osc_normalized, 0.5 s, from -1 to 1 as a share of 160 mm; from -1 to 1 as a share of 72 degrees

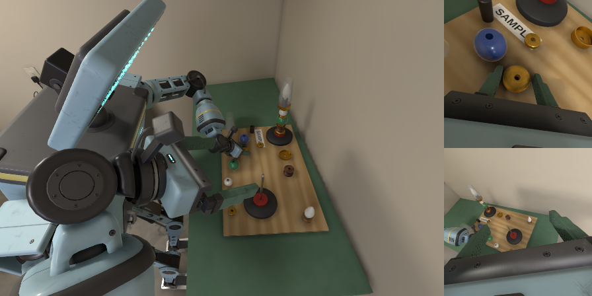R 412 -199 1322, 74 44 -50, 51 -86 0, 110. L 493 304 789, 61 38 -69, 53 -85 0, 56. Base. Camera 419 -413 1598, -3 68 -74, 100 -4 -8

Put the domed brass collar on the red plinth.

[0.000, 0.000, 0.000, 0.000, 0.000, 0.000, -1.00, 0.001, -0.013, 0.117, 0.000, -0.001, -0.004, 0.21, 0.000, 0.000, 0.000]
